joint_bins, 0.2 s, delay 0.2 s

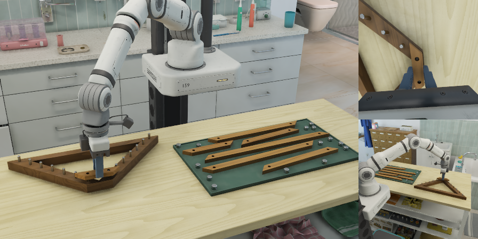R joints 42 61 65 -2 53 -130, 573 -469 61, 0 -4 -100, 100 -1 0, 23. Torso joints 590. Base. Camera 1626 -635 746, -83 32 -45, 36 93 1

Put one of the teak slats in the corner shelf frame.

128 129 127 128 127 128 1 128 128 128 128
